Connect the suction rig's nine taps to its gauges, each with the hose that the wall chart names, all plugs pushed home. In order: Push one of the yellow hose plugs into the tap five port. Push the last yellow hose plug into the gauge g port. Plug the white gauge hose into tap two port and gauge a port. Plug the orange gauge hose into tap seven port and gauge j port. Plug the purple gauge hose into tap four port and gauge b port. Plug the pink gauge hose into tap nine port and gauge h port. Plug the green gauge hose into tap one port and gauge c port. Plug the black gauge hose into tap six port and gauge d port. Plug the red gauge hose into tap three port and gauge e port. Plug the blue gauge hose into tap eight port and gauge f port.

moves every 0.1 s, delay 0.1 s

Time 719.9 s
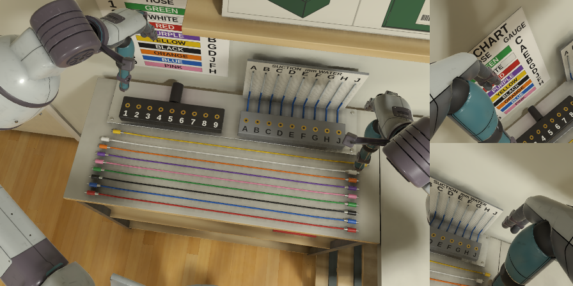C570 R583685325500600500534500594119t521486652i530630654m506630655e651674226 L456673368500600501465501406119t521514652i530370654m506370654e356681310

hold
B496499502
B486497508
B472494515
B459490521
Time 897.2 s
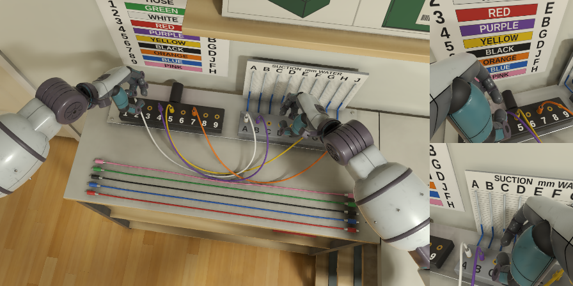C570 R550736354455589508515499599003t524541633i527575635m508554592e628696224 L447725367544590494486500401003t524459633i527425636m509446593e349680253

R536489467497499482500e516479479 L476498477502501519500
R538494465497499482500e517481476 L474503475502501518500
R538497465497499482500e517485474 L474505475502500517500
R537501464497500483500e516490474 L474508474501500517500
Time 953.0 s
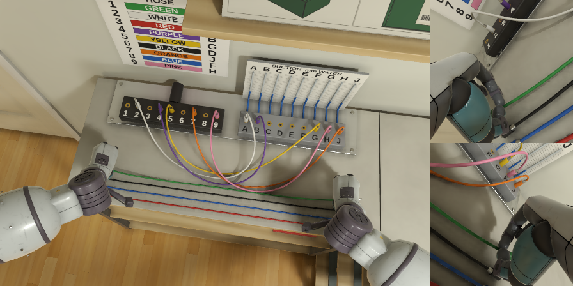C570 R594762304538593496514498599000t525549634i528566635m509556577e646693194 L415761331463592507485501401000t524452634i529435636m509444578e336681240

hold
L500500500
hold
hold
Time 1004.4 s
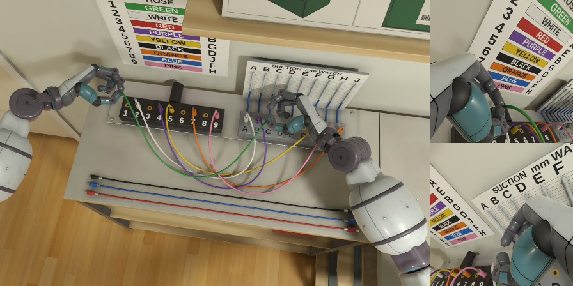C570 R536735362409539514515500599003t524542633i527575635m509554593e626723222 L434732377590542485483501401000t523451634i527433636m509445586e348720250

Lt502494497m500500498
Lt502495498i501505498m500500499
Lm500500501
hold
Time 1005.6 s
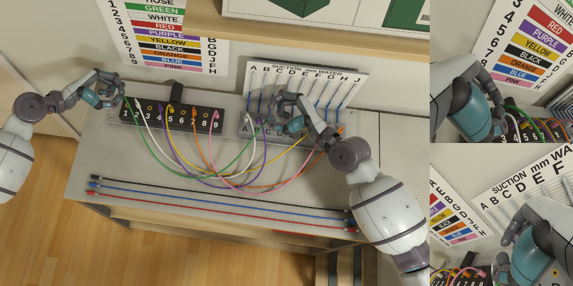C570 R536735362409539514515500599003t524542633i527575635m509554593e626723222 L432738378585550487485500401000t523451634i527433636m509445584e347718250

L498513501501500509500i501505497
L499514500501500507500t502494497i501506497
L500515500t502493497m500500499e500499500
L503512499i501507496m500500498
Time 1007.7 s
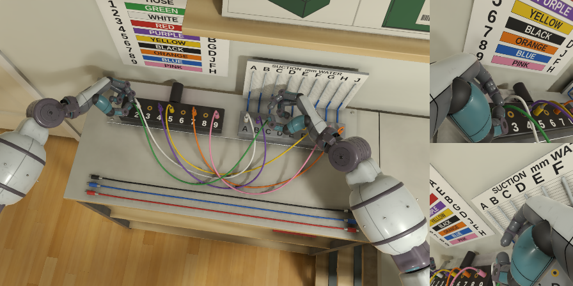C570 R536735362409539514515500599003t524542633i527576635m509554593e625723222 L436750378579560488485500401000t523452634i527433636m509445585e349719252

L498504501t502495497m500500501
L498504501t502495498
L498504501m500500501
L498504501m500500502
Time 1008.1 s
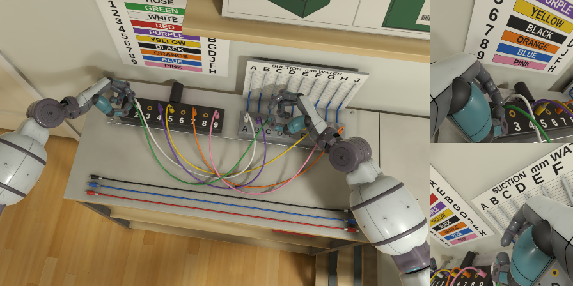C570 R536735362409539514515500599003t524542633i526576635m509554593e626723222 L436751378579560488485500401000t523452634i527433636m509445586e349719252

hold
hold
L497504501m500500501
L497505501
Lm500500501
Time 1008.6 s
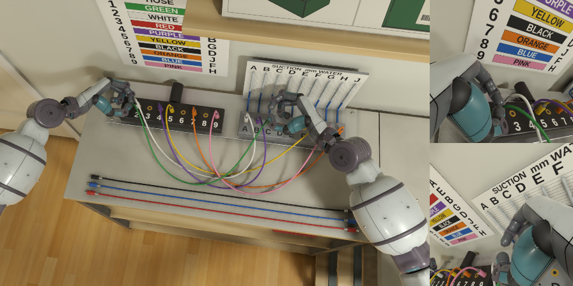C570 R536735362409539514515500599003t524542633i527576635m509554593e626723222 L436751378579560488485500401000t523452634i528433636m509446588e349719252

hold
L495503503499500496500
L492502504499500493500
L491503505499500492500
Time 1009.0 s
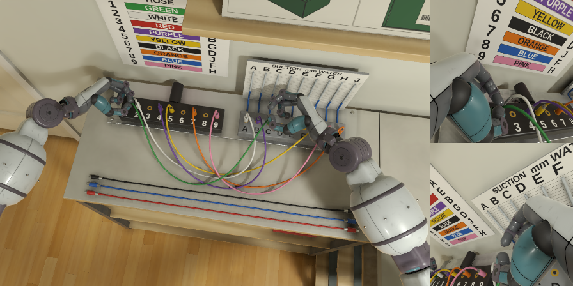C570 R536735362409539514515500599003t524542633i527576635m509554593e626723222 L435750379582556488485500401000t523452634i528433636m509446588e350721252

L491503505498500491500e503509500
L492504504498500491500
L491504505498500491500t502493497
L492505504499500491500
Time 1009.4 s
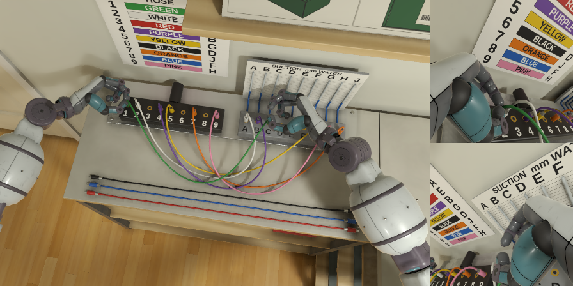C570 R536735362409539514515500599003t524542633i527576635m509554593e626723222 L432749381588545486485500401000t523452634i528433636m509446588e351725252

L493505504499500492500t502492497i501507497m500500499
L496505503499500495500t502492496i501507496
Lt502491496
Li501508495m500500499
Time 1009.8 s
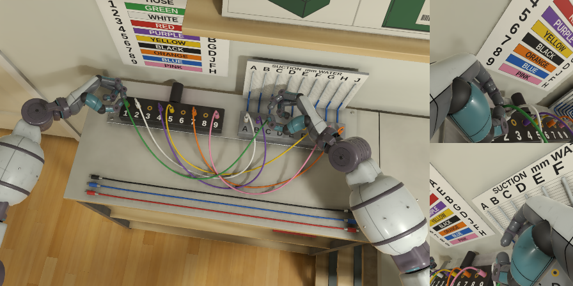C570 R536735362409539514515500599003t524542633i527576635m509554593e626723222 L431749381591538486485500401000t523452634i527433636m509446587e353729252

Lt503490495i502508495
L499505501i502509495m500500499
L499510501t503489495m500500499
L500513500i501510494m500500499
L501514500t502488494m500500499
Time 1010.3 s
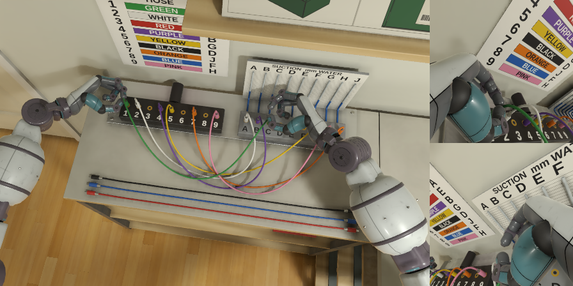C570 R536735362409539514515500599003t524542633i527576635m509554593e626723222 L430750382592538486485500401000t523452634i528433636m509445586e353729252

L501515500499500500500t503487494i502511494m500500499
L500514501m500500499
Lt503486493i502512493m500500499
L500513501
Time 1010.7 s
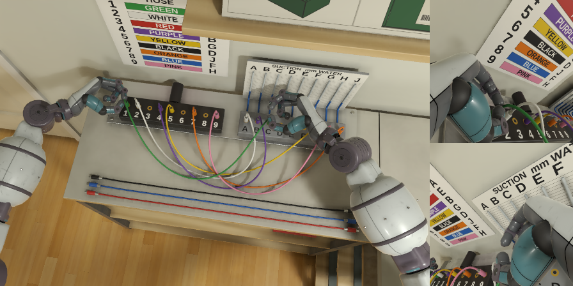C570 R537735361409539514515500599003t524542633i527576635m509554593e626723222 L431751381592537486485500401000t523452634i528434636m509445585e353730252

hold
L499514501t503485492i503513492m500500498
hold
Lt503484492i503514492
Lt503483491i503514491
hold
Lt504482491i503515491m500499499
hold
L499513501t504481490i503516490m500500499
L499509501
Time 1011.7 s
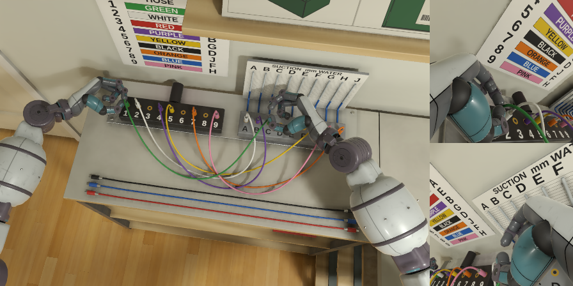C570 R536735361409539514515500599003t524542633i527576635m509554593e626723222 L431751381592537486485500401000t523452634i528434635m509445582e353730252

L499504501t504480489i503517489m500500499
L499501501
L499498501t505479488i504518488m500500499
Lm500500499
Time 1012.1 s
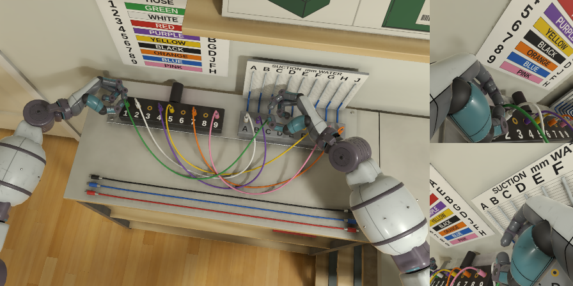C570 R536735362409539514515500599003t524542633i527576635m509554593e626723222 L431751381592538486485500401000t523451634i528434635m509445581e353730252

Lt505479487i504519487
Lm500500499
Lt505478487
hold
Lt504485490i503513491m500500502
Lt502497496i500501497m500500507
Lt501507500i499492500m500500507
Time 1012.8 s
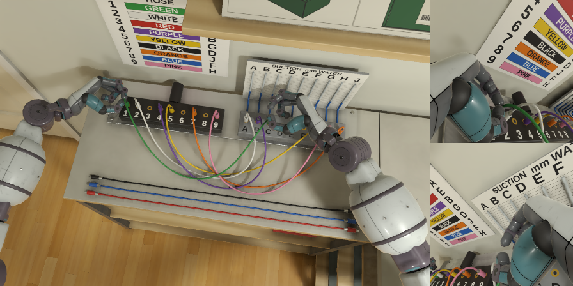C570 R536735362409539514515500599003t524542633i527576635m509554593e626723222 L431751381592537486485500401000t523452634i528434635m509445582e353730252

L499499500t502507500i499491500m499500508
Lt502508500i499491500m499500504
Lt501504500i500496500m500500503
Lt500501500i500499500m500500503
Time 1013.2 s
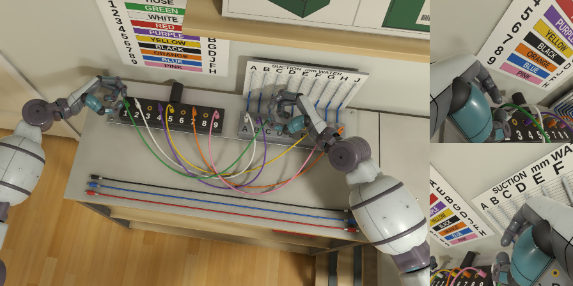C570 R536735362409539514515500599003t524542633i527576635m509554593e626723222 L431750381592537486485500401004t525459633i527424635m508445590e353730252

R500500500 L500500500i500501500
R502496500500500498500 L498496500501500502500m500500502
R504491499499500495500 L496491500501500505500i500501500
R506486497498500489500 L494485500501500511500
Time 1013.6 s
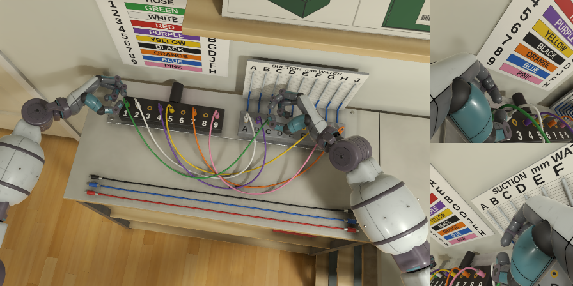C570 R537733362410542514515500599003t524542633i527576635m509554593e626720223 L430749382590541486485500401004t524459633i527425635m509445592e352728252

R508486496498500484500 L492480499502500516500
R511485494498500482500 L492478496503500518500e488464499
R514488492497500481500 L492480493502500519500e487464495
R516488488497500481500 L493480490502500519500
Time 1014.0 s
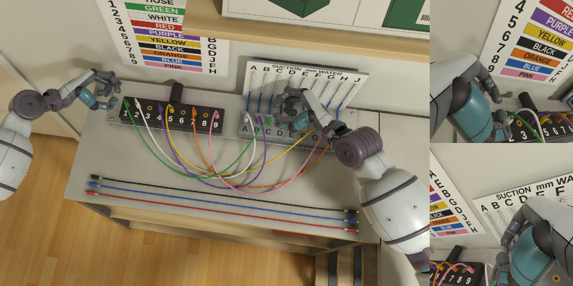C570 R542729359423563512515500599003t524542633i527576635m509554593e629705222 L426741380577562488485500401003t524459633i527425635m509445592e347714251

R517490484497500481500 L493481487503500520500
R520492480498500481500e510470488 L493482483503500520500
R523493476498500480500 L492483479502500519500
R525495472497500480500 L493485474502500519500
